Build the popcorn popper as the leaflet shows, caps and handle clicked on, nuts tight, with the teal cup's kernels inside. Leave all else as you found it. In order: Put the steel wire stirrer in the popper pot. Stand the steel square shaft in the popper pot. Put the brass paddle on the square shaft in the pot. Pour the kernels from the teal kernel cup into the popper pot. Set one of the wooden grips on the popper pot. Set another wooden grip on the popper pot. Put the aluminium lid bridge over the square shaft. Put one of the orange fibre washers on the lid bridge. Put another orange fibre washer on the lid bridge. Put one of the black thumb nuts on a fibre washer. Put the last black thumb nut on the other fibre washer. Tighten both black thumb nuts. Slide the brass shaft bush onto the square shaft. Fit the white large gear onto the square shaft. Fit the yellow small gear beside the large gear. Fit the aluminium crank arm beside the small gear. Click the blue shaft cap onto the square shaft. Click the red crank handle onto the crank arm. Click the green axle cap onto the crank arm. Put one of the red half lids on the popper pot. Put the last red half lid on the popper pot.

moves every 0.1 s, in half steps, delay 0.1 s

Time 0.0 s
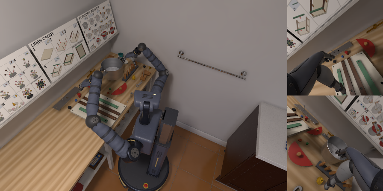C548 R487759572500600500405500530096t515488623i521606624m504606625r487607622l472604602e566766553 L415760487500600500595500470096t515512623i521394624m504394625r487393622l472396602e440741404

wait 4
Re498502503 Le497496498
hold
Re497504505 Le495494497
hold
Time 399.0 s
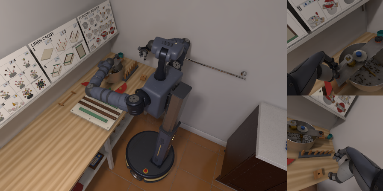C548 R517744578499600500456500590045t515517624i524577625m506577625r490540566l479539559e604707585 L434768559503597522580511441000t514453620i523450624m505449622r490457556l478458550e431727455

Lt501517503i501485501m501485502r500501505l501502505
Lt501522504i501484501m501483502r500501505l501503508
Li502481502m501484503l501502506
Li501484502m501489502r500500502l500500504
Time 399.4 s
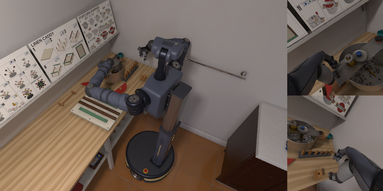C548 R517744578500600500456500590045t515517624i524577625m506577625r490540566l479539559e604707585 L433769559503597522580511441023t515473624i523437624m506432625r490459562l479461558e431727455

Li500486501m501493501r500500502
Li500490501r500500502
Lm501501500r500500502
Li500497501m501504500
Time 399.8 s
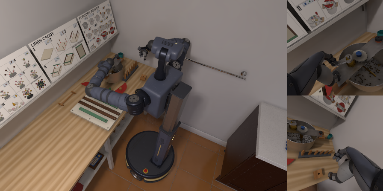C548 R517744578500600500456500590045t515517624i524577625m506577625r490540566l479539559e604707585 L433769560503597522580511441036t515476624i524426625m506424626r490459564l478461560e431727455

Li500498501m501505500r500501501
Li500499501m501506499r500501501
Li500500501m501507499
L503504502i500500501m501508499e499490502
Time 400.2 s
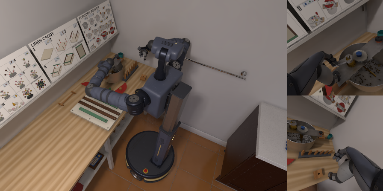C548 R517744578500600500456500590045t515517624i524577625m506577625r490540566l479539559e604707585 L433769560503597523580511441034t515476624i524427626m506426626r490460565l478461560e431727455

L503494502i500501500e500486504
L503482502m500507498
L502472504i499500500
L502468501i499500500
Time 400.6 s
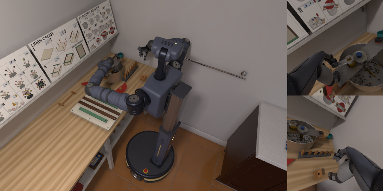C548 R517744578500600500456500590045t515517624i524577625m506577625r490540566l479539559e604707585 L434766560503598522580511441030t515476624i524429626m506432625r490460566l478461560e431725456

L500474500
L498482499i500501500m501499500
Lm501498501
Li500502500
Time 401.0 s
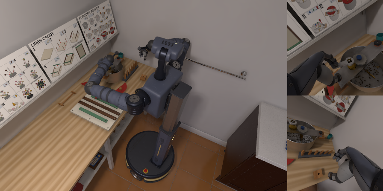C548 R517744578500600500456500590045t515517624i524577625m506577625r490540566l479539559e604707585 L434762560503598522580511440029t515476624i524429626m507434624r490460566l478461560e431722456

Lm500497501
Lm500497501
hold
Lt500504501i499496501m500501499
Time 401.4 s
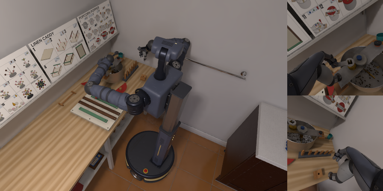C548 R517744578500600500456500590045t515517624i524577625m506577625r490540566l479539559e604707585 L434762560503598522580511440030t515476624i524429626m506433625r490460566l478461560e430722456

Lt500515502i498485502m499512488
Lt499527501i495474500m499524467
Lt500530498i493472497m500519462
Lt500521497i494481496m501508470
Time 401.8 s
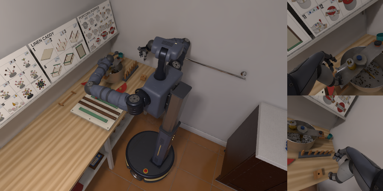C548 R517744578500600500456500590045t515517624i524577625m506577625r490540566l479539559e604707585 L434762560503598522580511440051t515497626i521407627m505453600r490460566l478461560e430722456

Li495492497m501501482
Lt500504499i498498499
Lm500501495
L501498498497500501500t500497501i500504501
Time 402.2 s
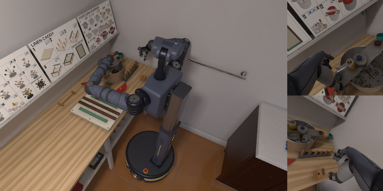C548 R517744578500600500456500590045t515517624i524577625m506577625r490540566l479539559e604707585 L434762560503598522580511440070t515512623i515397625m506456575r490460566l478461560e430722456

L499494490495500504500t500488502i500512501
L497492482491498506500t500489501i500511500
L493492470486496508500t500488500i500507499
L494492461481496512500t500491499i500508499
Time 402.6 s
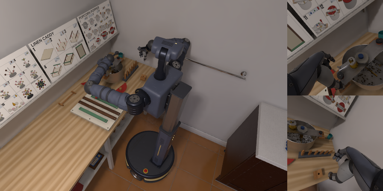C548 R517744578500600500456500590045t515517624i524577625m506577625r490540566l479539559e604707585 L433760556499599515580510441051t515499625i515410626m506457574r490460566l478461560e430720456

L490494452476494516500t500489500i500511500
L489494446472494518500t500488500i500512500
L488496443471494517500t500488500i500511500e497470498
L490500444471494517500t500490500i500505500e499470497
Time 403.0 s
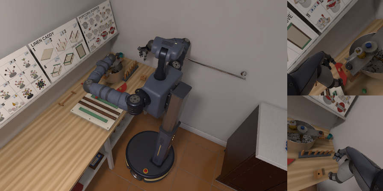C548 R517744578500600500456500590045t515517624i524577625m506577625r490540566l479539559e604707585 L430759544486599497581509442029t515485624i515424626m506457574r490460566l478461560e429715455

L490518444472492515500t500502500
L489538446472492515500t500495499i500509498m500500499r500500499l501500499
L485548444469494516500t500498500i500502500m500499500r500500501l501500500
L486556439466494517500t500493499i500505499r500500501
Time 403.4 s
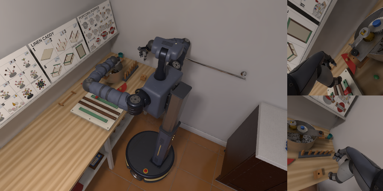C548 R517744578500600500456500590045t515517624i524577625m506577625r490540566l479539559e604707585 L427765531475594475583507445021t515480624i515431625m506457573r490460565l479461559e429714454

L487560438467492515500t501485497i502513497m500500498r500500498l500500498
L487560441469492516500t500500501i500498500m500500501r500501500l500501500e505516510
L486558442469492516500t500505501r500500501l500500501
L488556443470494514500l500500501
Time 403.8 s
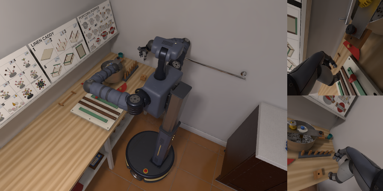C548 R517744578499600500456500590045t515517624i524577625m506577625r490540566l479539559e604706585 L423778517467582453586505448017t515476624i516431625m506457574r490460566l479461559e430717456

L489554449472494511500i499497501e508506517
L490546456477494511500e508498517
L492540467483496508500e508510514
L496538476487498506500
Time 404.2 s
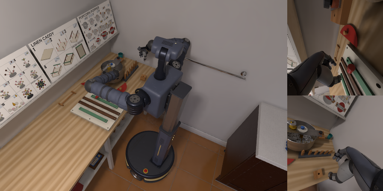C548 R517744578500600500456500590045t515517624i524577625m506577625r490540566l479539559e604707585 L421788507463569438587503451022t515479624i515427626m506456574r490460566l479461560e431720458

L497530486
L499520494497498501500
L501510498
L500504500
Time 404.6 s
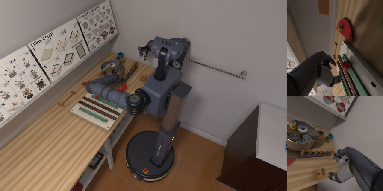C548 R517744578500600500456500590045t515517624i524577625m506577625r490540566l479539559e604707585 L421792505463566435588502452022t515479624i515427626m506456574r490460566l479461560e432723459

hold
hold
L502512501498502503500
L501524503498504508500
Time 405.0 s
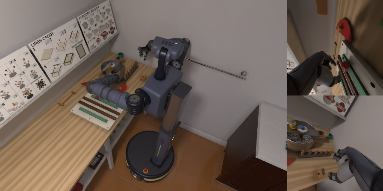C548 R517744578500600500456500590045t515517624i524577625m506577625r490540566l479539559e604707585 L421793506462566435587503452022t515479624i515427626m506456574r490460566l479461560e432723459

L501532503
L502534501t500497500i500504500
L502526501499500502500t500495499i500506499m500500499r500500499
L500518500t500497500i500503500m501500500r500500499
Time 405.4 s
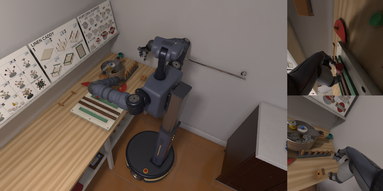C548 R517744578500600500456500590045t515517624i524577625m506577625r490540566l479539559e604707585 L421799506459564435587505451019t515477624i515429626m506456574r490460566l479461560e434727461

Lt500495499i500505499m500500499
Lt500500501i500499500m500500501r500500501
hold
Lt500498501i500503501
Lt500495500i500504500
